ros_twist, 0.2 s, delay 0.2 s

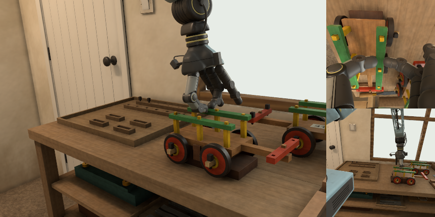R 720 -334 953, 4 -14 -99, 99 10 3, 11, tips 0 -19 158, 30 100 174, 0 16 160, -30 108 171. Camera 123 -890 1181, 60 76 -26, 77 -63 -6

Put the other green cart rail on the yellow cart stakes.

twist: {linear: {x: 0.000, y: 0.000, z: 0.000}, angular: {x: 0.00, y: 0.00, z: 0.00}}
gripper: {position: 0.000}
thumb: {thumb_x: 0.000, thumb_y: 0.000, thumb_z: 0.000}
index: {index_x: 0.000, index_y: 0.000, index_z: 0.000}
middle: {middle_x: 0.000, middle_y: 0.000, middle_z: 0.000}
ring: {ring_x: 0.000, ring_y: 0.000, ring_z: 0.000}
